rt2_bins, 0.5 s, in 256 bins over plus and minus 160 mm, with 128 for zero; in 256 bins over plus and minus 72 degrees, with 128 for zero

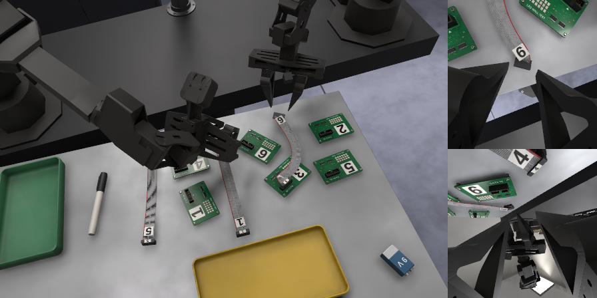R 342 -4 72, -48 65 -59, -76 -64 -9, 36. L 290 127 36, 27 -19 -94, -57 -82 0, 36. Camera 762 -80 630, -55 8 -83, 27 96 -9

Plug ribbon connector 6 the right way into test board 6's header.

0 128 128 128 128 128 128 117 128 129 114 125 120 126 115
